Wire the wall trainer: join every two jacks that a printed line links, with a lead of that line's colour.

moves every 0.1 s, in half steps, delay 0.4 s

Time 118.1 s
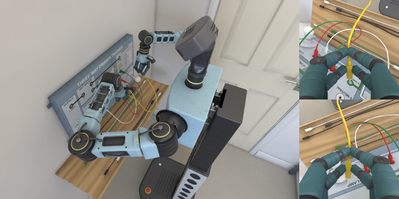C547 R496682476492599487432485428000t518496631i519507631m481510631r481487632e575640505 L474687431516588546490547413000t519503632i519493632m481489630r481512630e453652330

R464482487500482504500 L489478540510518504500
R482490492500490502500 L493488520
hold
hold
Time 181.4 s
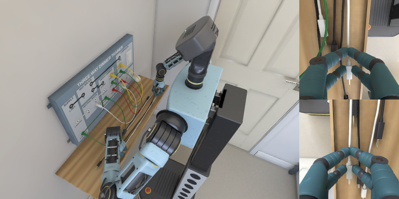C547 R529749495497600493408500539000t519497632i519507632m481512631r481489631e590645503 L470749374503600506590500456000t519503632i519493632m481488630r481511630e481682296

R465370471498470510500 L512482488514530504500
R461366469498470510500 L506480490514530506500
R461366467498468510500 L500478492514530506500
R459368463498468510500 L496474494514532506500
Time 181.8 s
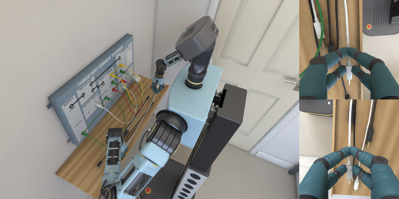C547 R525736493494600492404496529000t519497632i519507632m481512631r481489631e594642502 L472748372502599510584504446000t519503632i519493632m481488630r481511630e482679292

R459370457498468510500t500512494i500481490m500485493r500516493 L492472496514532506500
R457372451498468510500t500505497i500492496m500495498r500506498 L488468498514534506500
R457376443496468510500t500504497i500493496r500505498 L484466498514532506500
R454382433496466510500t500504498i500493496m500495499 L480462499514534506500
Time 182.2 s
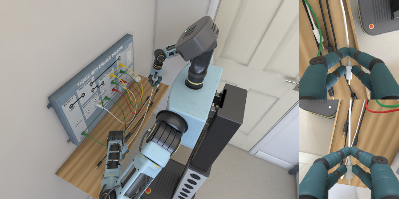C547 R519716489490599490401492515000t519497632i519507632m481512631r481489631e597639501 L473745371501599517575511434000t519503632i519493632m481488630r481511630e482675288

R452388425496466510500t500504498i500493497 L476460501516534506500
R448398415496464510500t500504498i500494497e425486520 L472458501516534506500e498476488
R444408407496464512500t500504498 L470456503516534506500e490460486
R441422396498464512500t500503498 L468452503516534506500
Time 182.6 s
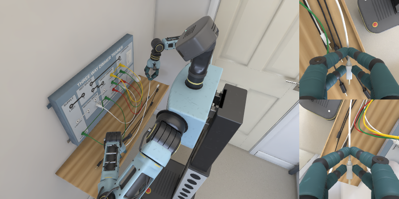C547 R512695481486598487401486497000t519496631i519508632m481513631r481488631e595638501 L471740371501597524560519422000t519503632i519493632m481488630r481511630e481670284

R439434390498464512500 L464448505516536508500
R435452384496464512500i500494497 L462448505516536508500
R431468382496464514500 L460446507516536508500
R425488380496464514500 L458446509516536506500t500491495i500513493m500510496r500490496
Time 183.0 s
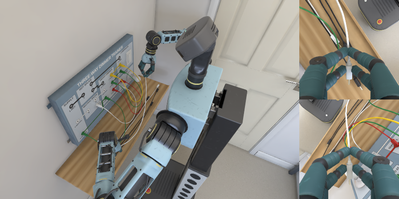C547 R503679467483597482405480477000t519496631i519508632m481513632r481489631e584636504 L466733372503595532543528414000t519503632i519493632m481488630r481511630e481665282

R421502382496464514500i500495498 L458444509516536506500t500495498i500507497m500504499r500496499
R417518384496464514500 L456446509516536506500t500496498i500506497
R415530388496464514500t500503499 L454446511516534506500
R415542394496464514500 L454448513514534506500
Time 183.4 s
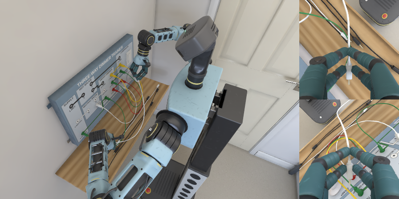C547 R490671446481596477414473456000t519495631i519508631m481513632r481489631e560632504 L459723374507591540520538410000t519503632i519492632m481488630r481511630e478658280

R413550400496466514500t500502499e397520441 L454448513514534506500
R410556406496466514500t500502498 L456448513514534508500t500496497
R410562412496466514500i500496497 L456448513516532508500t500497498i500506497
R410566416496466514500 L456450515516532508500
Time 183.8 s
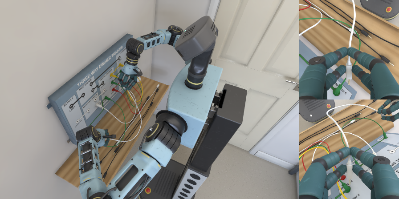C547 R478674429480594472425467442000t519495631i519508631m481513632r481489631e544633500 L452715375512588546503546411000t519503632i519491632m481487631r481512631e477656281

R410568420496468514500i500496498 L454452515514532506500
R416566426498470512500 L458456515514530506500i500505497
R424560436498474512500 L464460513512526506500t500497498
R443548453498480510500 L474468509510520504500
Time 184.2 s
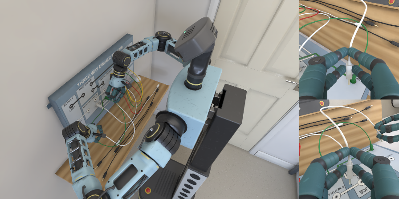C547 R462683414481592467441462429000t519495630i519508631m481513632r481489631e527637489 L444706377518585550484552416000t519504631i519492632m481487631r481512631e474658284

R463532469498488508500 L484478508506514502500
R482518484 L494488504i500505498
Ri500496498
R500502500 L502496502500500502500t500498499
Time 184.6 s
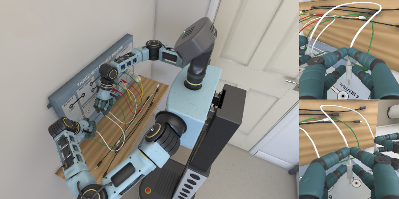C547 R448694401482591462456458421000t519495630i519508631m481513632r481489631e515643476 L436699379524582553469558425000t519504631i519491631m481487631r481512631e470660289

Li500504498
Rt500502499
hold
hold
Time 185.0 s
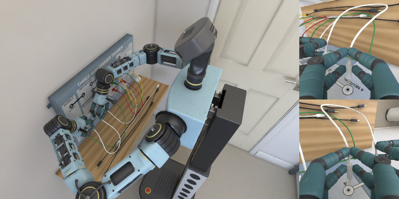C547 R444697398481590461460456419000t519495630i519508631m481513632r481489631e512646471 L435697380526581553465559427000t519504631i519491631m481487631r481512631e469661292

hold
R506498504500498500500 L504498502
hold
hold
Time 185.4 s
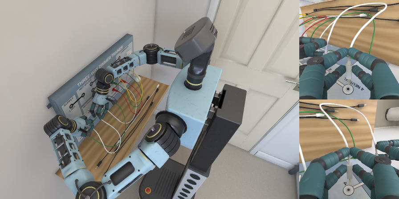C547 R444697398481590461460456419000t519495630i519508630m481513632r481489631e513646471 L435697380526581553465559427000t519504631i519491631m481487631r481512631e469661292

L504500502
hold
Rt500501499i500497498
Lt500498499
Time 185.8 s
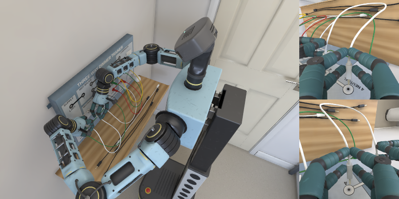C547 R445697399481590461461456419000t519495630i519508630m481513632r481489631e513646471 L435697380526581553465559427000t519504631i519491631m481487631r481512631e469661292

Ri500497499
R500496504i500497499 L500494502
R494492510498502498500 L494490502498502498500
R488492514t500502500 L490488504498504496500
R488496514498502498500 L488492504
R490500510e494492492 L490498508i500503498
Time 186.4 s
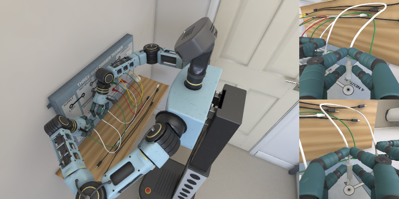C547 R444697399481590461461456419000t519494630i519508630m481513632r481489631e513646471 L435697380526581553465559427000t519504631i519491631m481487631r481512631e469661292

R492502506e496496492 L492502510
R494500504500502502500t500502499 L494502510500498504500
R496498504502504506500 L496500506502496506500
R498494506504506508500 L496496502504492508500
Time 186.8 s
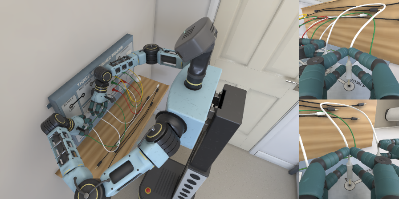C547 R442696401482590460459456420000t519495630i519508630m481513632r481489631e512646471 L432696381528581552465559427000t519504631i519491631m481487631r481512631e467661295

R500492506506506512500 L498494500506492510500
R500494504506506510500 L498494500506492510500
Rt500503500i500495499 Li500505499
Rt500508497i500488495m500488495r500512495 Lt500492496i500512495m500511495r500489495
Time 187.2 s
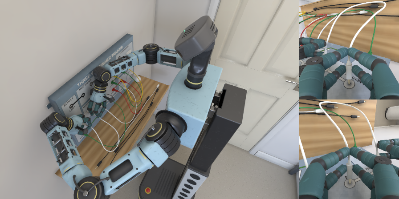C547 R441696401480590461459456420000t519495630i519508630m481513632r481489631e512645471 L431696382525581553465559427000t519504630i519491630m481487631r481512631e467661295

R502498502500500502500t500513494i500481491m500481491r500519491 Lt500487494i500519491m500518492r500482492
Rt500514493i500479489m500480490r500520490 Lt500486494i500521490m500519491r500481491
hold
Lt500487494
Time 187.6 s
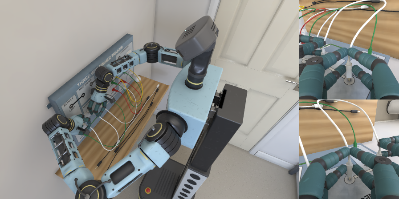C547 R440696402475590464459456420000t519496630i519508631m481513632r481489631e513645471 L431696382520581556465559427000t519504630i519492630m481488631r481512631e468660293

Rt500514494i500479490 Li500521489
Lt500486493i500522489
Ri500478489
hold
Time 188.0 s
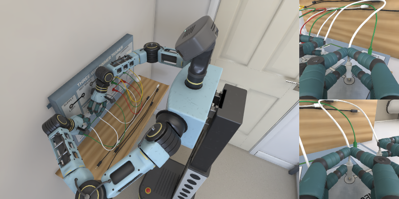C547 R440695402474590464459456420000t519497630i519507631m481512631r481490631e513645472 L430696382520581556465559427000t519502631i519492631m481488631r481511631e468660293

Rt500514493i500477488 Lt500486493i500523489
Rt500516492i500475487m500478489r500521489 Lt500484492i500525487m500521490r500480490
R496500504t500524485i500464476m500467479r500532479 L498498504t500477485i500535476m500532480r500469480
R490500508t500528480i500458467m500461471r500538471 L492500508t500472480i500541467m500538472r500462472
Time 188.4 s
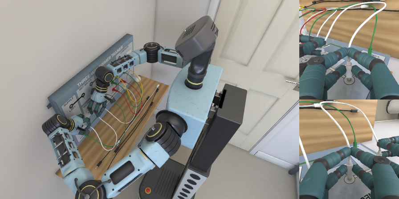C547 R440695402474590464459456420000t519497631i519507631m481512631r481490631e513645472 L430696382520581556465559427000t519502631i519492631m481488631r481511631e468660293

R486500510i500458466 L486500510t500472480i500542467m500538472
R484500512t500528480r500538471 L484500510
R486500510 L484498510
R488498510 L484498510
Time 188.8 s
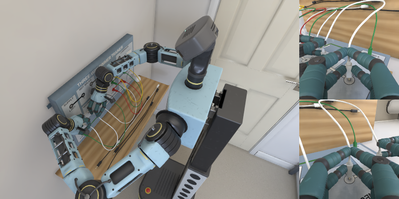C547 R440696402474590464459456420000t519498631i519507632m481512631r481490631e513645471 L430696382520581556465559427000t519502631i519492632m481489630r481511630e468661293

R486500510 L480500511
R484500512 L474500515
hold
R486500510 L482500512
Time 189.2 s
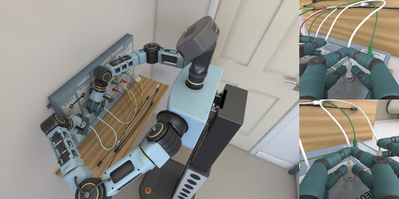C547 R438695402475590464459456420000t519498631i519507632m481511631r481490631e512645470 L429696383520581556465559427000t519501631i519492632m481489630r481510630e467661295

R482500512 L486500510
R478500513 L488500508
R476500513
hold
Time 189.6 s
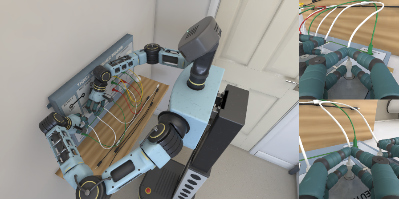C547 R438695403475590464459456420000t519498631i519507632m481511631r481490631e512645470 L427696383521581555465559427000t519501631i519492632m481489630r481511630e466662298

R488502510 L492502508
R498502504 L498502504
R504502502 L504502502
R508500498 L510500500
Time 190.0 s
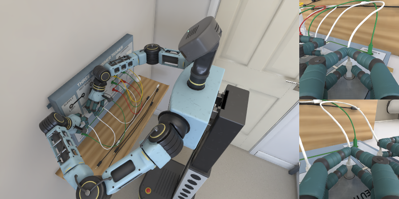C547 R437695403475590464459456420000t519498631i519507632m481511631r481490631e511645469 L427696383520581555465559427000t519501631i519492632m481489630r481511631e466662297

R510500498 L510500498
hold
hold
hold
